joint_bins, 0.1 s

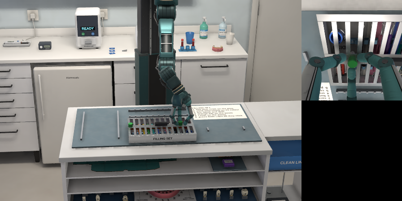R joints 17 43 67 36 -90 122, 623 -99 69, 0 0 -100, -68 -74 0, 29, tips 0 -22 152, 19 11 151, -21 12 152. Torso joints 698. Base. Camera 2624 -856 1139, -87 26 -41, 29 96 0

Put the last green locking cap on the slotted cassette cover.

128 129 130 128 126 130 53 128 128 128 128 128 128 128 128 128 128 128 128 128
